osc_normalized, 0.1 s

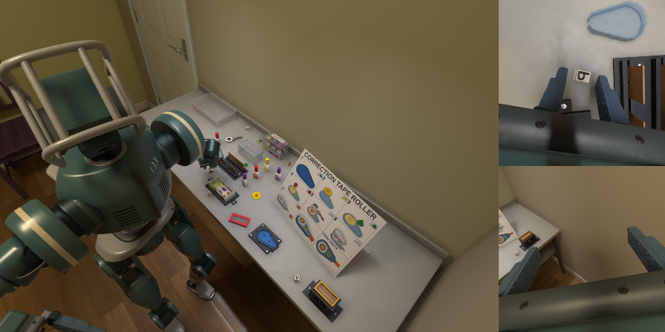R 398 -308 553, 83 38 -40, 49 -85 22, 110. L -64 432 58, -38 21 -90, 49 87 -1, 37. Base. Camera 617 -203 1020, -39 56 -73, 82 57 0

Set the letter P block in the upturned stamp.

[0.000, 0.000, 0.000, 0.000, 0.000, 0.000, -1.00, -0.005, 0.012, -0.037, 0.000, 0.000, 0.000, 0.33, 0.000, 0.000, 0.000]
